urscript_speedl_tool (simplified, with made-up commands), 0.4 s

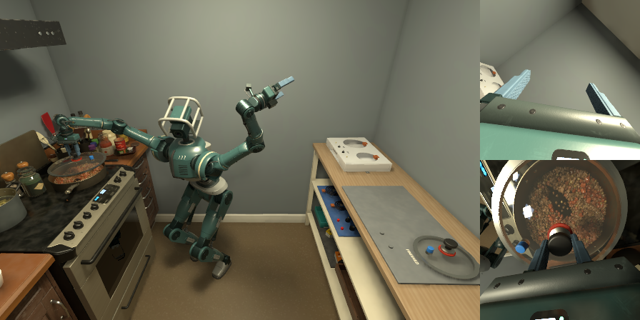R -1019 638 1324, 0 100 -1, -100 0 3, 42. L 186 222 1058, 83 -29 48, 20 -65 -73, 110. Base. Camera 857, -1 47 88, 100 2 0

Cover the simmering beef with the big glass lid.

right: speedl(in_tool([0.007, 0.037, 0.088, 0.00, 0.00, 0.00]), a=5)
right: rq_move(179)
left: speedl(in_tool([0.000, 0.000, 0.000, 0.00, 0.00, 0.00]), a=5)
left: rq_move(0)
set_base([0.000, 0.000, 0.000])
